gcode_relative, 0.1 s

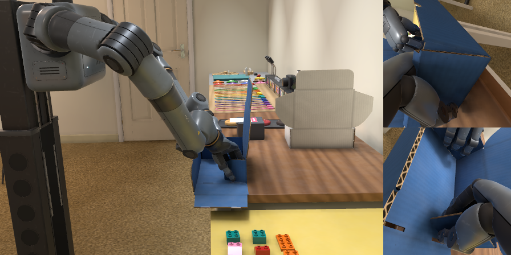R 550 -80 800, 37 -12 -92, 36 93 2, 0, tips 15 36 123, 24 50 123, 6 51 123, -13 53 119. L 531 127 805, 60 0 -80, -1 100 -1, 13, tips 17 -34 122, 25 -63 124, 6 -64 123, -16 -82 121. Base. Camera 512 -1220 1247, -7 97 -25, 100 6 -4

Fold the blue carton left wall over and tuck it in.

T2 G91 G1 X0.0 Y0.4 Z1.3 A-0.5 B-0.1 C0.1 S0.0
T2 M100 (thumb) 0.0 -1.4 -0.1
T2 M100 (index) -0.2 2.1 0.5
